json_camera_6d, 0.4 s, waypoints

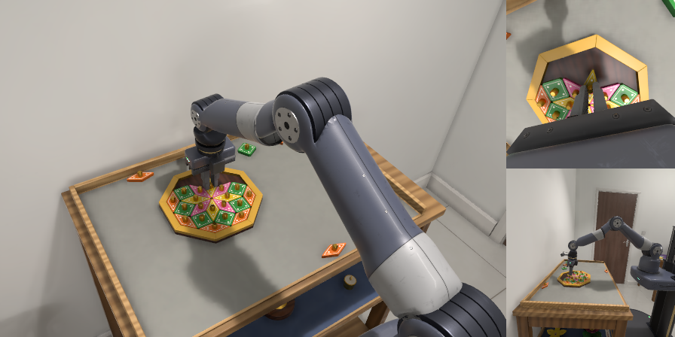R -107 36 1132, -7 69 72, 86 -32 40, 12. Base. Camera 831, 4 -74 -67
{"arm": {"position": [-0.107, 0.036, 1.132], "rotation": [-0.507, -0.643, 0.574, 0.859, -0.323, 0.397], "gripper": 0.012}, "base": [0.000, 0.000, 0.000]}

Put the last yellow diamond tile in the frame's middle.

{"arm": {"position": [-0.107, 0.036, 1.132], "rotation": [-0.512, -0.640, 0.573, 0.856, -0.323, 0.403], "gripper": 0.027}, "base": [0.000, 0.000, 0.000]}
